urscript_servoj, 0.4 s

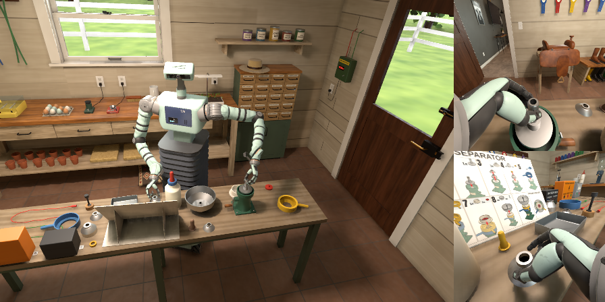R joints 5 22 -53 91 -28 -51 150, 390 -66 31, 44 59 -67, 80 -59 1, 30, tips 13 10 105, 13 68 105, 5 37 62. L joints -49 70 19 109 79 -15 57, 298 527 223, 45 -50 -74, -72 -69 3, 13, tips 14 -25 104, 18 -51 105, 4 -52 104. Torso joints 361. Base. Camera 1596 628 1274, -83 -15 -54, -22 98 5
servoj([0.0848, 0.3763, -0.9185, 1.5958, -0.4902, -0.8967, 2.6187]) # right
rq_move(161) # right
set_thumb([0.013, 0.010, 0.105]) # right
set_index([0.013, 0.068, 0.105]) # right
set_middle([0.005, 0.037, 0.062]) # right
servoj([-0.8579, 1.2206, 0.3335, 1.9066, 1.3820, -0.2645, 0.9997]) # left
rq_move(212) # left
set_thumb([0.014, -0.025, 0.104]) # left
set_index([0.018, -0.051, 0.105]) # left
set_middle([0.004, -0.052, 0.104]) # left
set_torso([0.361])
set_base([0.000, 0.000, 0.0000])

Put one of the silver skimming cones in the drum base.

rq_move(159) # right
set_thumb([0.012, 0.010, 0.105]) # right
set_middle([0.006, 0.037, 0.062]) # right
servoj([-0.7139, 1.1211, 0.3836, 1.7573, 2.0616, -0.6004, 0.2794]) # left
rq_move(255) # left
set_thumb([0.014, -0.038, 0.100]) # left
set_index([0.018, -0.043, 0.102]) # left
set_middle([0.004, -0.048, 0.103]) # left
set_base([0.000, 0.000, 0.0001])
